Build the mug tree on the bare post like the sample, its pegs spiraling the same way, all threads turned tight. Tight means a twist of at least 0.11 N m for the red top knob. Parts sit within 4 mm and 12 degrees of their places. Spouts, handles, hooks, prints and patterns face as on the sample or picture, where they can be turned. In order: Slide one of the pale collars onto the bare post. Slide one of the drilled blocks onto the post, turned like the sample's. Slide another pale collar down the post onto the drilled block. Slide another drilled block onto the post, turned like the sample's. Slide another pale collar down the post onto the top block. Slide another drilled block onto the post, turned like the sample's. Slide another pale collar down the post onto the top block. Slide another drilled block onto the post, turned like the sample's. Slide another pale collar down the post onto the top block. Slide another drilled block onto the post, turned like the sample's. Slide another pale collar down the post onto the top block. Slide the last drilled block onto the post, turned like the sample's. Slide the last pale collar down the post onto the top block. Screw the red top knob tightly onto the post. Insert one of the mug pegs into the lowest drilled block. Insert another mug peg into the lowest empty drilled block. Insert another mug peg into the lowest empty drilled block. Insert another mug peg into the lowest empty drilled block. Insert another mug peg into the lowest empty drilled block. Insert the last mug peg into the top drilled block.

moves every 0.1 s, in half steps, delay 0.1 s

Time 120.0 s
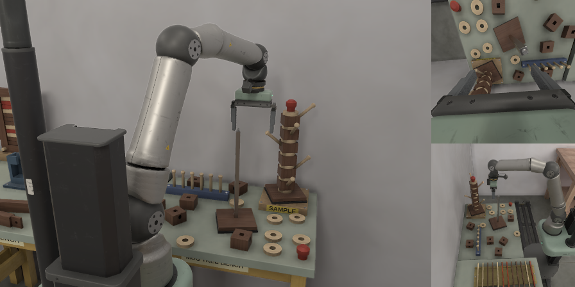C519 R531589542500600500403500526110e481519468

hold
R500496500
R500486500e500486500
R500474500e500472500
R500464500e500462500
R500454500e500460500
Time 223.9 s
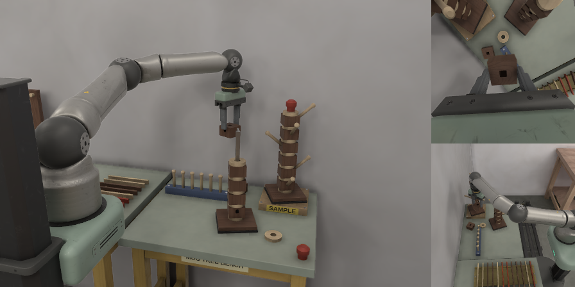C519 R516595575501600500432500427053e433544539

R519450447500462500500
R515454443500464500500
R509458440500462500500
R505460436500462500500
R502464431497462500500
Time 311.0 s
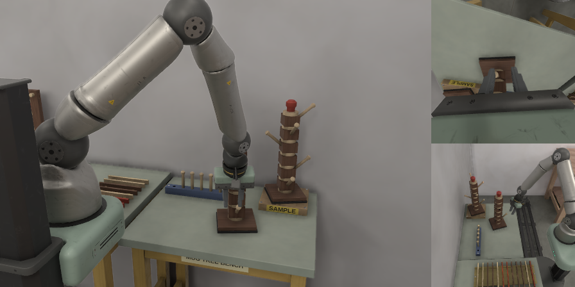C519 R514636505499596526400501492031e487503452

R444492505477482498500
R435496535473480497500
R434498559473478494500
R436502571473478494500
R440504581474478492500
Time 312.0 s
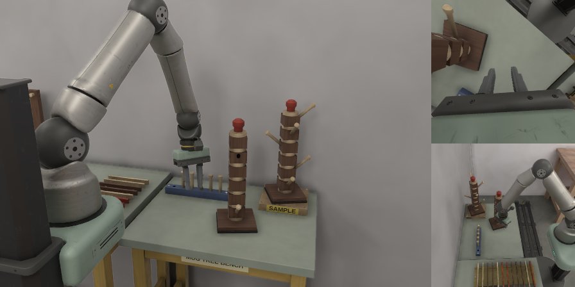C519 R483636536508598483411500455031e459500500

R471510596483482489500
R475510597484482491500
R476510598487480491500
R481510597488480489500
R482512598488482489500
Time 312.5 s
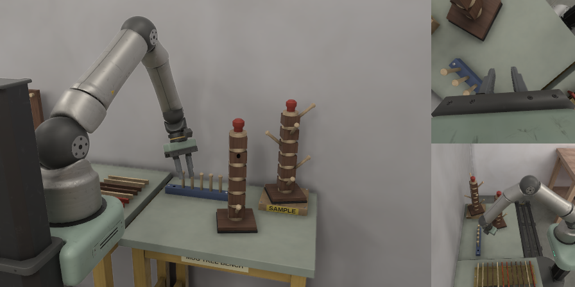C519 R476638563522593471421500439031e449514520

R483512597488484489500
R485510590488484489500
R487508575491486492500
R492506553496490493500
R498502528498494496500
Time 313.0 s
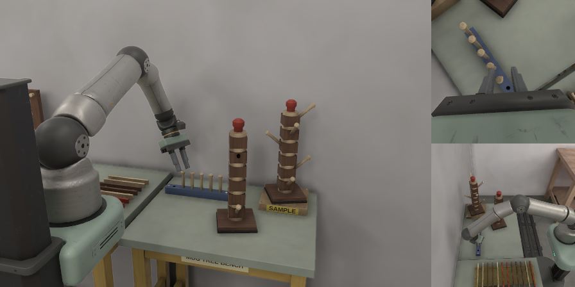C519 R472641586535587465430499429031e441535534

R498500511
hold
hold
hold
R501510499
R501524499
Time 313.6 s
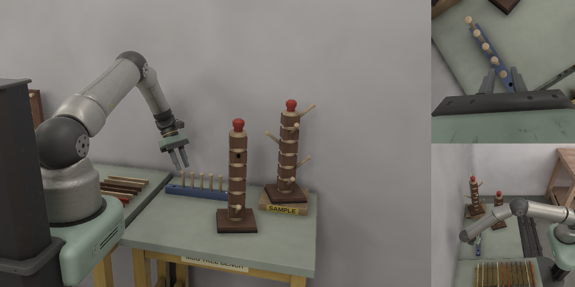C519 R471641589536587466431500427031e439539536

R501544501
R501558501
R500552500
R500538500
R500524500
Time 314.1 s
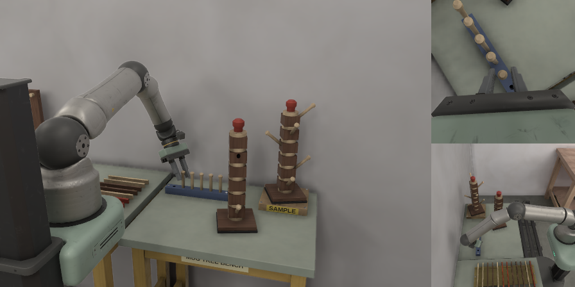C519 R472653589536587465431500427031e439547538

R500514500500500500468
R500506500
R500504500
hold
hold
hold
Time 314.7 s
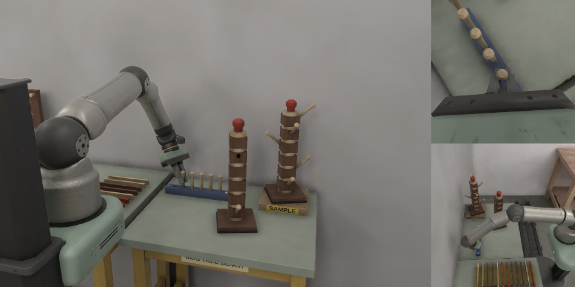C519 R472656589536587465431500427010e439550539

hold
R500490500
R500476500
R500460497
R501454490
R503464470501498501500
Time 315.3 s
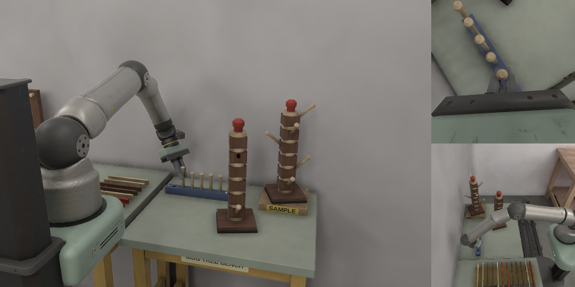C519 R472650588536587466431500427010e439546538

R504482446503494503500
R504488422503494506500
R505488406504494507500
R509488402506492508500e524418451
R512486402506490508500
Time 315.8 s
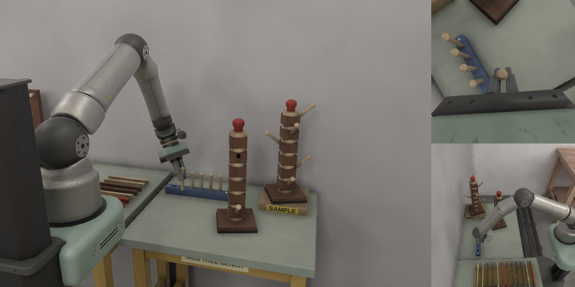C519 R473645569534589471435500424010e441526530

R518484402506490511500
R525482403506490511500
R531480406506488511500
R534480408507488512500
R539478411509488514500
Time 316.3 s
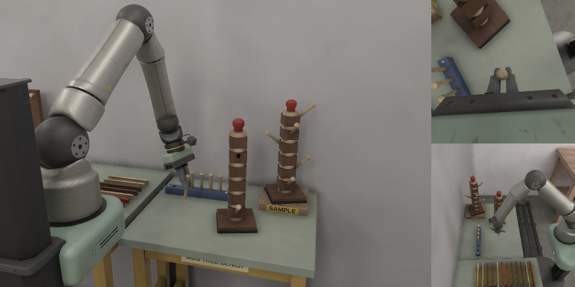C519 R479640542528594481444500417010e448507514

R545476414509486514500
R548474416506484514500
R550474418506484514500
R555474423508486515500
R563474430508484518500
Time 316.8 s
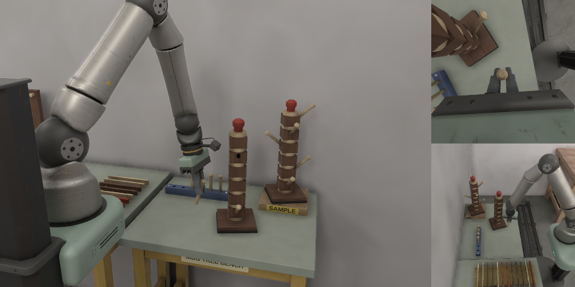C519 R492633519517598492457500410010e460495492

R572476438506484520500
R580478446506484520500
R588478462506482520500
R594480473506482520500
R596484491505482518500
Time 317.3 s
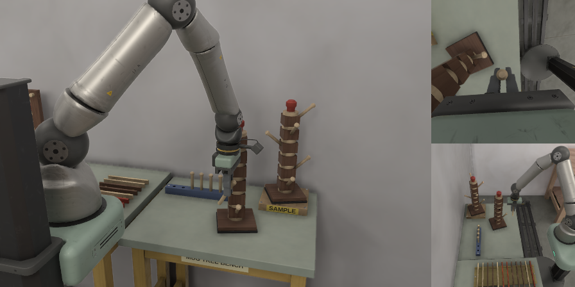C519 R514626505499600499472499404010e478496462

R595486510505482518500
R586488537505482521500
R571490558504480523500
R548492580503480520500
R530494594502482518500
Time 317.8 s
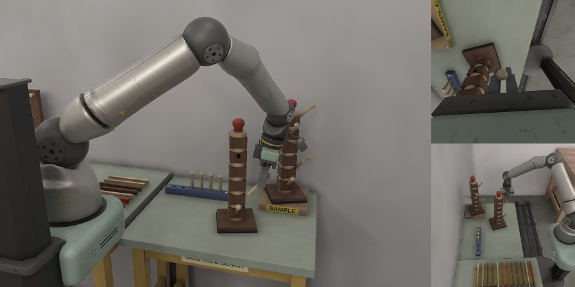C519 R537623513478598502490499401010e496514455

R514498593500484514500
R503502582500486511500
R496500560500490508500
R497500535
R499500516
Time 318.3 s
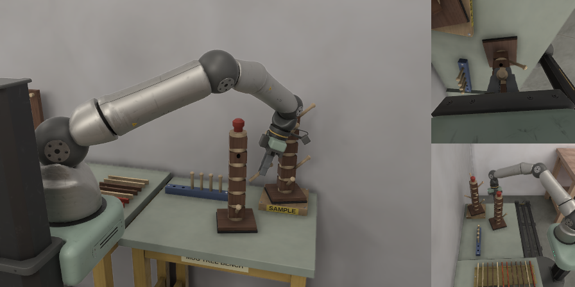C519 R539622534466594499503500400010e502532472

R499500504500500500500
hold
hold
R503510500
R503524500
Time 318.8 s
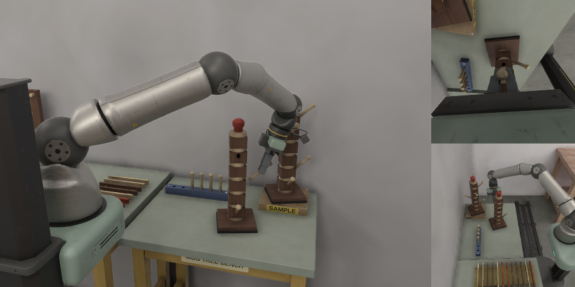C519 R539622536466594499503500400010e502533474

R503536500
R503540500
R497538500
R493530499
R490520499
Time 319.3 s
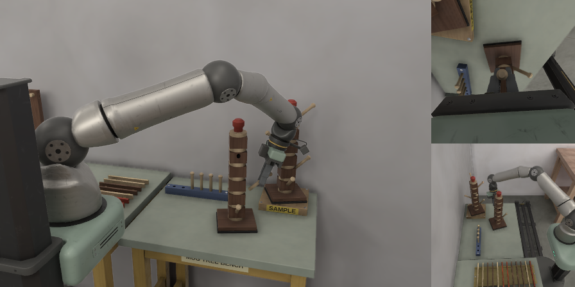C519 R539632536466594499503500400010e504538475

R487514499
R486512500
R484512499
R484512499
R484514499
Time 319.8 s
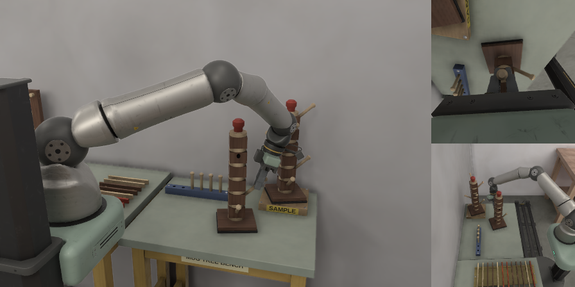C519 R535636535467594499503500400010e504538475

R484512499
R486512500
R492508500
R494506500
hold
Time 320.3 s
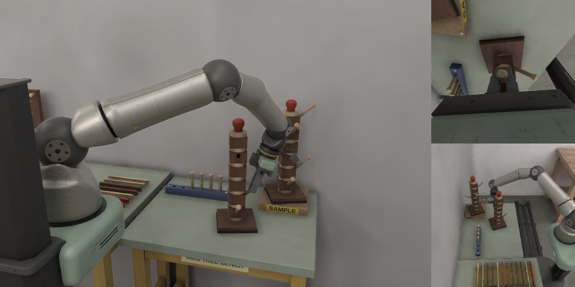C519 R532639535466594499503500400010e504538474

hold
R500500500
hold
hold
hold
R500500500500500500522
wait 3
R503496500
R507488501
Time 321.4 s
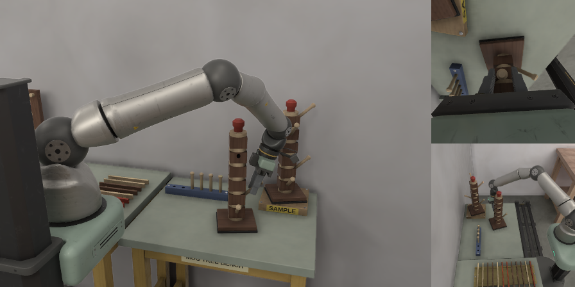C519 R532639535466594499503500400032e504538474

R514472500
R525448496
R528428488501504496500
R513420471501510490500
R497416453500516486500
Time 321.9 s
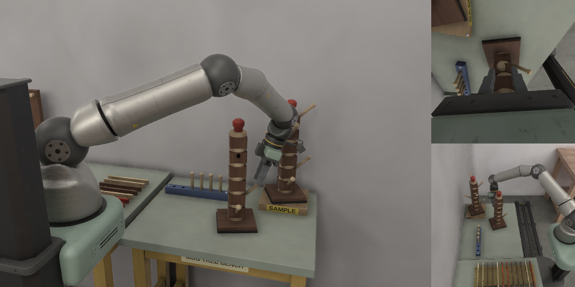C519 R537628534468595499502500400032e502533473

R485416445498518484500
R477418446498520482500
R467418450498522482500
R457420455497524483500
R448424459495526482500
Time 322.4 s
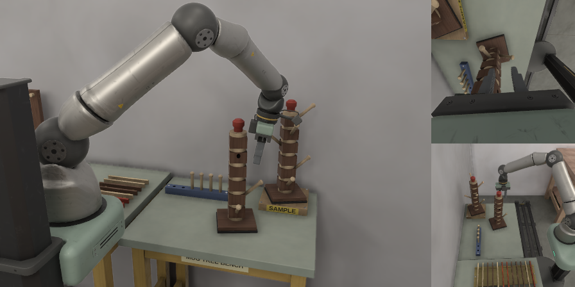C519 R532605520484599503483500401032e488505459

R439430468494526480500
R430438478492526482500
R428456495492526482500
R430480519492528482500
R438508543491526483500
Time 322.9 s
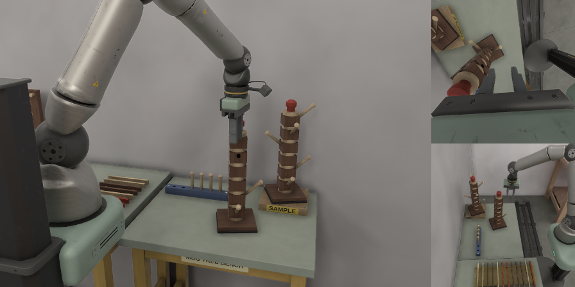C519 R515587513503600499459500409032e459483457

R450532560490524485500
R457548572490520488500
R466556578491518489500
R471560577491516489500e535540577
R473562576491516489500
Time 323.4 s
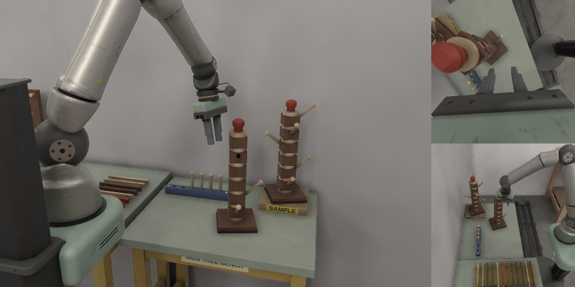C519 R501596530516598488440500420032e458485472

R473562576493514490500
R471562577493514490500
R473562576493514490500
R473562576493514490500
R471560575493514490500
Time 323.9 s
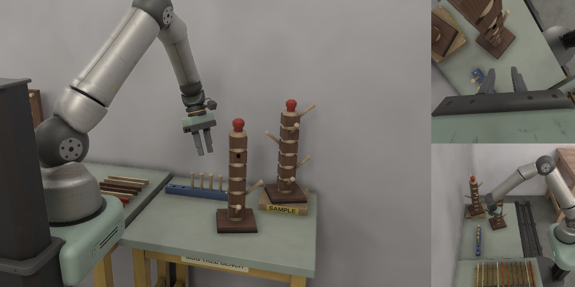C519 R493613551522595477429499429032e463500497

R470560576491514492500
R471562577491514492500
R473562576491514492500
R473558573491514492500
R475554567491514492500
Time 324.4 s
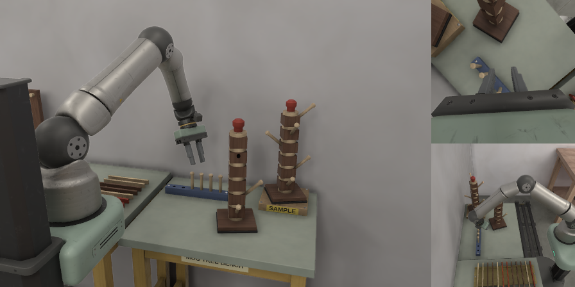C519 R486630573526590465420500440032e459524521

R478546556494510495500
R484532537496506496500
R494516521497504497500
hold
R500502503
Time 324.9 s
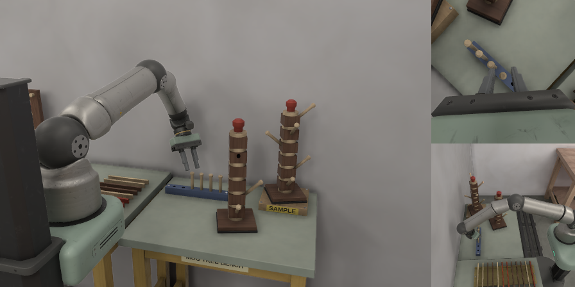C519 R480641586526586457415500447032e453545533

R500500500
hold
R500504500
R500514500
R500530500
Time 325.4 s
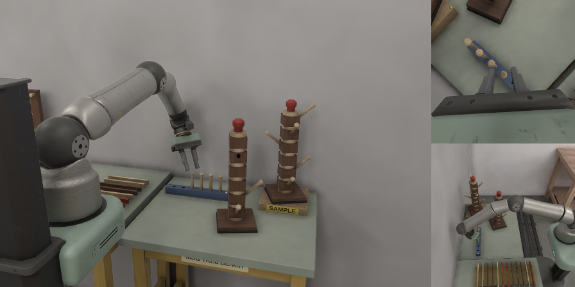C519 R480641586526587457415500447032e453546533

R500548500
R500556500
R500548500
R500534500
R501522501
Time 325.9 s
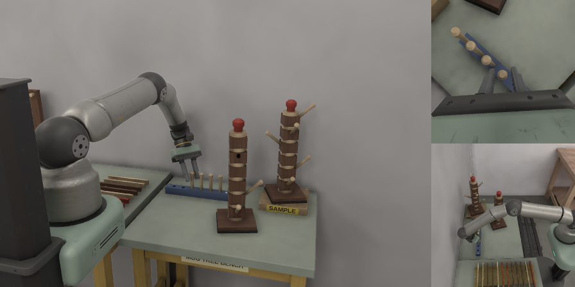C519 R480653586526586457415500447032e452555535

R501512501500500500468
R500504500
R500502500
hold
hold
hold
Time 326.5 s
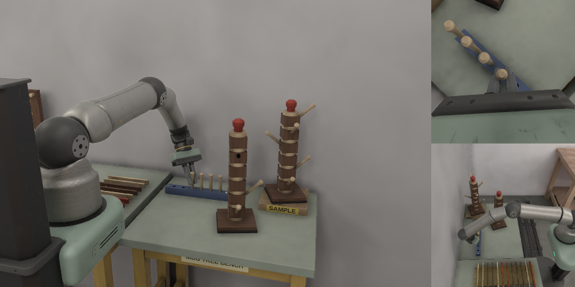C519 R481656586527586457415500447010e452558536

hold
R500488500
R500474500e508480494
R500460497501502501500
R500456497501506501500
R500466494501514501500
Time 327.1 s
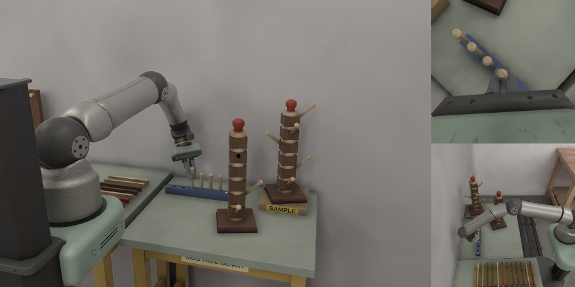C519 R481650586526587458414500448010e454553535

R498482490503522503500
R501490487506530503500
R500492486509534503500
R498492484510536504500
R500492486509536503500
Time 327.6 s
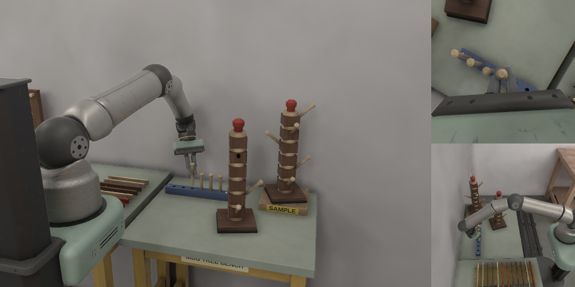C519 R480646583513590457404500472010e457548532

R501492487509536503500
R500492486509536503500
R501490484510536501500
R502492486508536500500
R504492487508538500500
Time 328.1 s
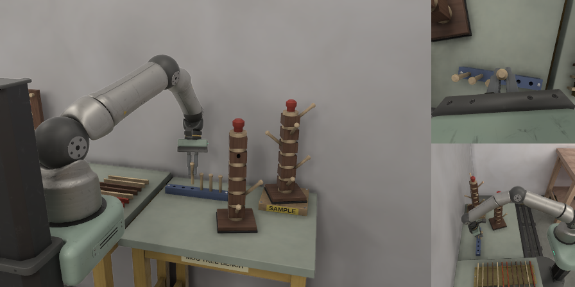C519 R480643579498593464400500506010e463540526

R504492490508536500500
R505490489507536498500
R505490489507536498500
R507488490508536497500e516472477
R510488490507536496500
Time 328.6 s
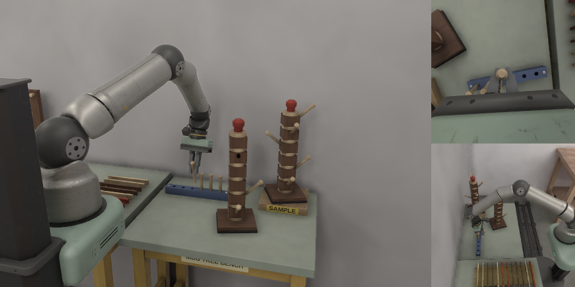C519 R482641576488596474409500541010e467533521

R511490491507536496500
R512490493507536496500
R514488491507536496500
R514486491508536494500
R514488491507536493500
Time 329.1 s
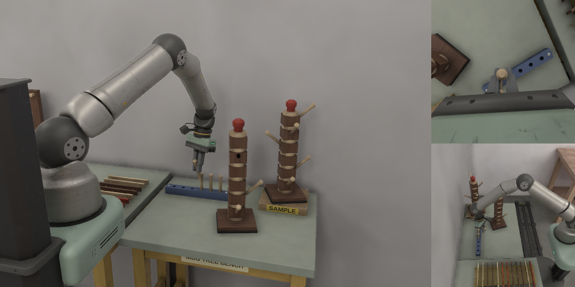C519 R485637573485598485429500570010e469525515

R514488491504536493500
R515486492504536493500
R515486492504536493500
R517486491504536493500
R518488492504536493500
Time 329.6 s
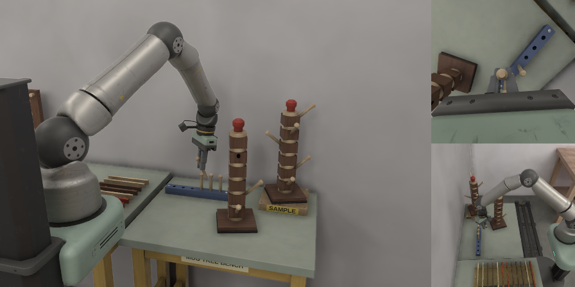C519 R489634571489599495457500590010e468518511

R518486492503536491500
R520486491503536491500
R518484492503534491500
R520486491500534492500
R520486491500536492500
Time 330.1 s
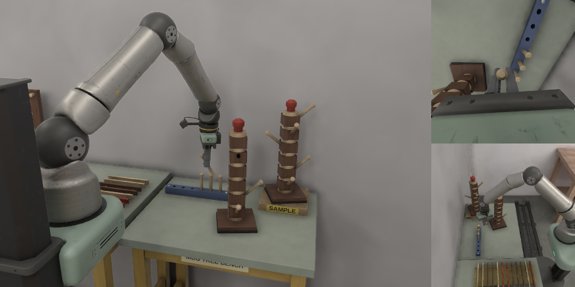C519 R494630568496600500491500600010e464512509

R520486491500536492500
R521484489500536492500e487488499
R522484491498536490500
R521486489497536492500
R520486491497536492500
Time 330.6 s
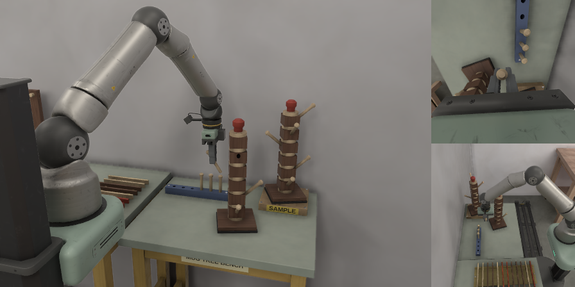C519 R500626566504600499526500597010e459508510

R521484489497536492500
R521484489497536492500
R520486491496536493500
R518486489496536493500
R519486488496536493500
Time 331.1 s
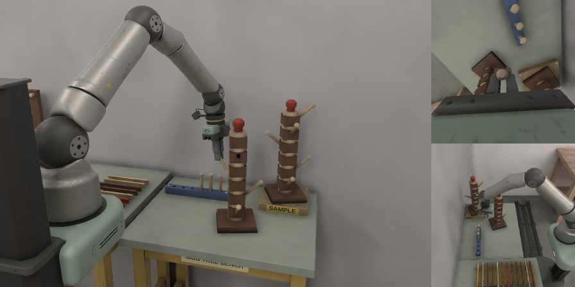C519 R506621563510599493558500582010e454508512

R519484488493536493500
R521486489493536493500
R518486489494536495500
R519484488493536496500
R519484488493536496500
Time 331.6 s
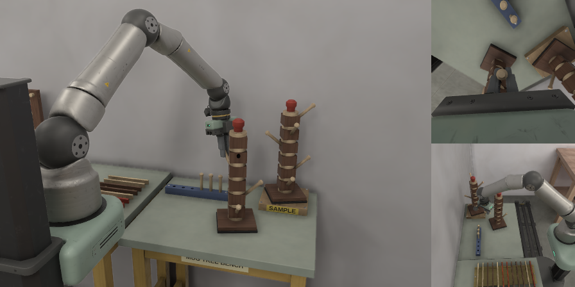C519 R511617559512598483583500556010e451510515

R518486489493536496500
R517484488493536496500
R518484487491536497500
R518486487491534497500
R515486490491532497500
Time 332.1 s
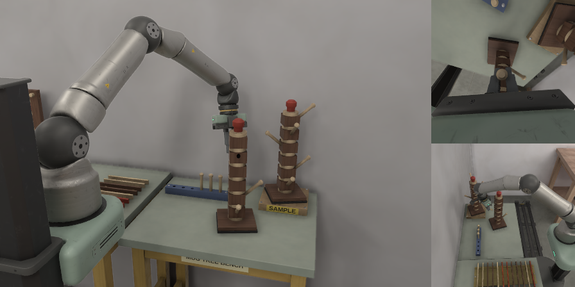C519 R516613556507596472597500524010e452514519

R512488490493530499500
R510490493494522500500
R507494496497514500500
hold
hold
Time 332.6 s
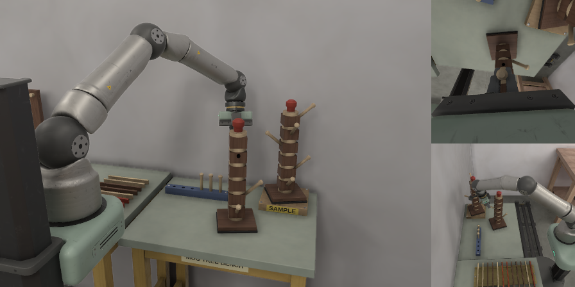C519 R519610554501594467600500503010e455519520

R500512500
R500524503
R500536503
R499542501500502500500e511520505
R500538497
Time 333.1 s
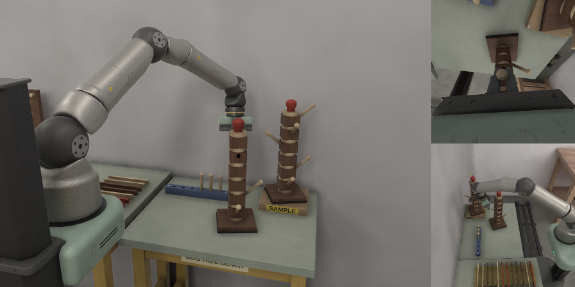C519 R519616554501594467600500503010e455521522

R501528493500500500500
R500520489
R501514487
R501512487
R500512486
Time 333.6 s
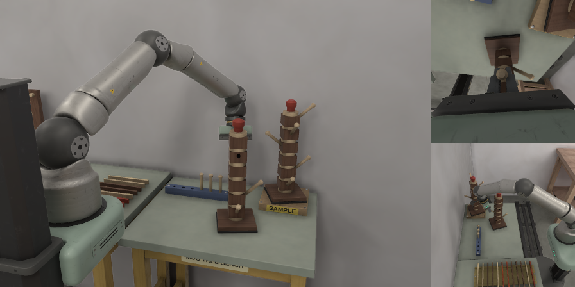C519 R519623552501594467600500503010e457524522

R501512484
R501514482
R501512484
R501510487
R500508492
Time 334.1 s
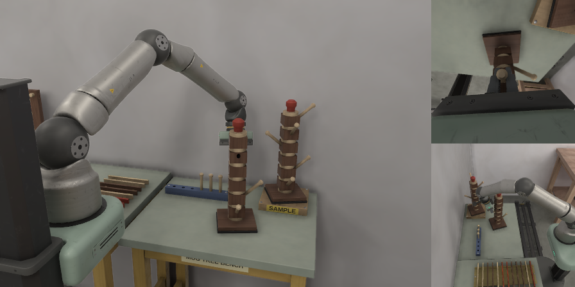C519 R519626548501594467600500503010e457523521

R500506494
hold
hold
R500500500
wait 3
R500500500500500500522
hold
hold
